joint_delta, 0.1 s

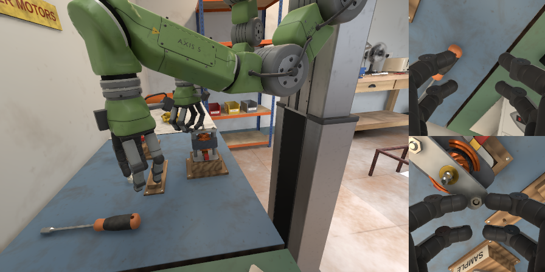R joints -41 -21 32 103 115 154 109, 309 3 962, 0 0 -100, 68 73 0, 15, tips 18 -16 130, 18 15 130, -18 13 129, -18 -13 129. L joints 13 -25 54 83 60 -148 -10, 411 273 981, 0 0 -100, -54 84 0, 45, tips 18 30 146, 18 -31 147, -18 -30 146, -18 30 147. Torso joints 844. Base. Camera 311 593 1174, -8 -93 -37, -99 11 -6

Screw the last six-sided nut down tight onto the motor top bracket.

R497487552447529468236501t500500500i500500500m500502501r500498501 L500500500500500500500499t500499500i500501500m500501500r500500500 B500500500
